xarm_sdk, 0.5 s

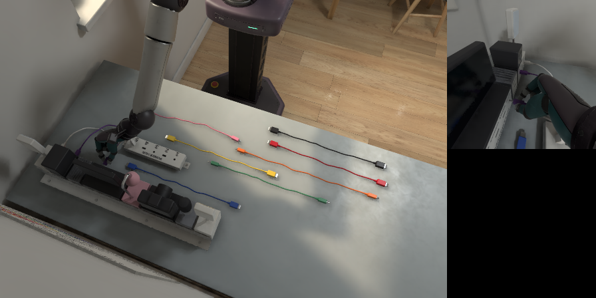R 736 -222 834, 55 -3 -83, -6 -100 0, 0, tips 14 36 125, 16 57 126, 6 45 62, -10 43 55, -22 42 51. Base. Camera 969 316 1797, -39 -17 -90, -37 93 -1
arm.set_servo_cartesian([736.4, -222.0, 833.5, 179.9, -33.5, -3.3])
arm.set_gripper_position(2)
arm.move_thumb(13.6, 35.8, 124.6)
arm.move_index(15.8, 57.2, 126.0)
arm.move_middle(6.2, 44.9, 62.3)
arm.move_ring(-10.1, 43.4, 55.5)
arm.move_little(-22.0, 42.2, 50.7)
base.move(0.0, 0.0, 0.0)

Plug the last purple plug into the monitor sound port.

arm.set_servo_cartesian([747.5, -216.2, 833.6, 179.8, -33.4, -13.0])
arm.set_gripper_position(0)
arm.move_thumb(17.3, 56.6, 117.0)
arm.move_index(19.2, 36.4, 117.1)
arm.move_middle(6.2, 44.7, 63.0)
arm.move_ring(-10.4, 42.9, 55.7)
arm.move_little(-21.6, 41.9, 50.9)
base.move(0.1, 0.0, 0.0)
